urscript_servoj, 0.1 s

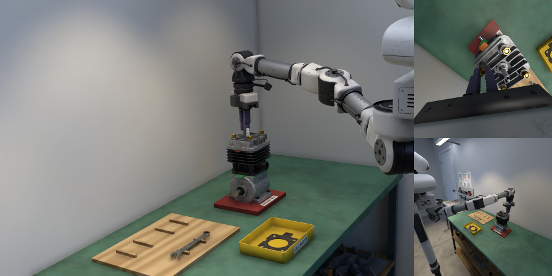R joints 50 106 -96 41 -75 98 114, 838 -329 252, 0 0 -100, -85 53 0, 12. Torso joints 662. Base. Camera -60 1241 680, 54 -80 -25, -84 -55 -6
servoj([0.8670, 1.8465, -1.6756, 0.7127, -1.3121, 1.7087, 1.9810])
rq_move(227)
set_torso([0.662])
set_base([0.000, 0.000, 0.0000])

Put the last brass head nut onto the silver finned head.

servoj([0.8648, 1.8549, -1.6988, 0.7120, -1.2907, 1.7017, 2.4722])
rq_move(255)
set_base([0.000, 0.000, -0.0003])
